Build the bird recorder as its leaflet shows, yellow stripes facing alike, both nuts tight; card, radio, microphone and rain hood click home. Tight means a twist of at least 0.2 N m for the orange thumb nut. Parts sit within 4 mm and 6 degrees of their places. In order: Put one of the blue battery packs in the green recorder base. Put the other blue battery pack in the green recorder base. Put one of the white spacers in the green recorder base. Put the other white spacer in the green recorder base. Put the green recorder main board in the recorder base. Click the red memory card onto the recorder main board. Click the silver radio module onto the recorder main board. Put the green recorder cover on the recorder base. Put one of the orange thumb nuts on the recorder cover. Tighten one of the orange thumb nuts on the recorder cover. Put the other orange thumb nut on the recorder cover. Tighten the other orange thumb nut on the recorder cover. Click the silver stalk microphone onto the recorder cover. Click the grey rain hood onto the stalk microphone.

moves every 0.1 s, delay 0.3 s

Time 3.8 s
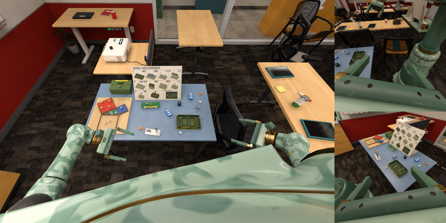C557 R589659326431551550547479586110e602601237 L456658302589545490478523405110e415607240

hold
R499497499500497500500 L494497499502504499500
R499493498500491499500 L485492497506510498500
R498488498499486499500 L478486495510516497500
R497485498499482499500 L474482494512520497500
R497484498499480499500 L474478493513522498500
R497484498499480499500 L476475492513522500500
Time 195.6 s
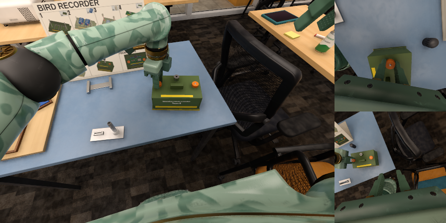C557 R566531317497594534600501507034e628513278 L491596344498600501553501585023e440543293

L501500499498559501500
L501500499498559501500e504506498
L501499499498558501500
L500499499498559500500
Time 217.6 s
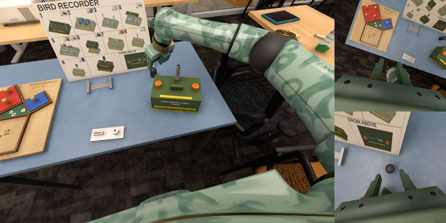C557 R485602377474592529574500567050e559550322 L404531277486594532593501536034e368514214

R499514500
R500514499
R500513500
R500507500
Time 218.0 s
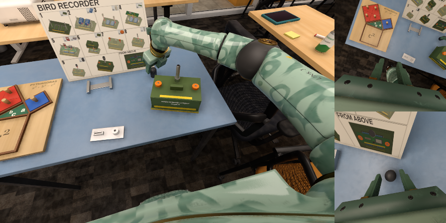C557 R483609380474592529574500567050e555553321 L404531277486594532593501536034e369514214

R500502499
hold
hold
R500499500500500500469
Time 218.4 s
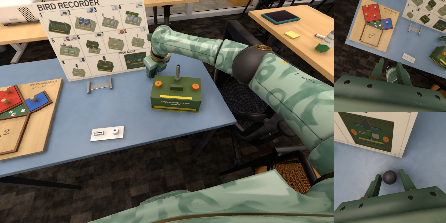C557 R483614380474592529574499568050e555555320 L404531277486594532593501536034e369514213

hold
hold
hold
R500498500
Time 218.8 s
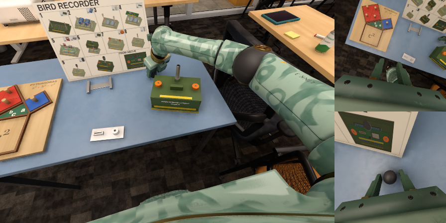C557 R483614379474592529574499568031e554555320 L404531277486594532593501536034e369514214

R500487500
R501474499e505484504
R501463498
R501456498
R503451497
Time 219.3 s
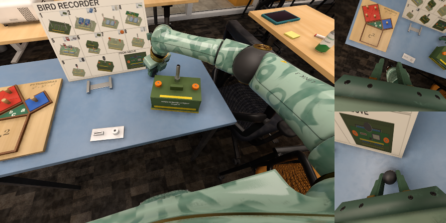C557 R483610380474592530574499567031e556552321 L404531277486594532593501536034e369514213

R504449495
R507448492500501500500
R510449489e513470501
R514453484499501500500
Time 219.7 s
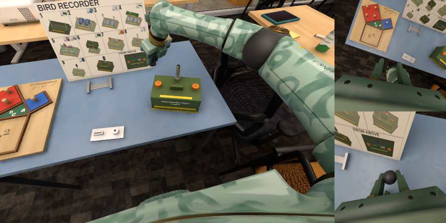C557 R484588378474592530574499567031e559542322 L404531277486594532593501536034e369514213

R519458478
R525468470
R530479465499501499500
R534490462
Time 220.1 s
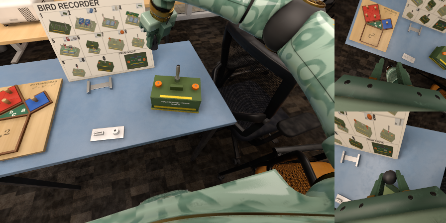C557 R490568372474592531575499566031e568530322 L404531277486594532593501536034e369514214

R534500461
R533509461
R529516465499501500500
R521521475
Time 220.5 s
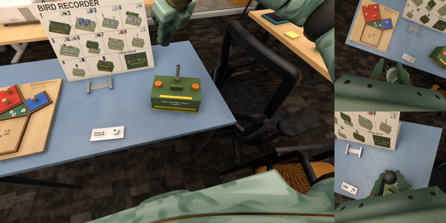C557 R504563356475592531576499565031e586527318 L404531277486594532593501536034e368514214

R513523485
R505515493
hold
hold
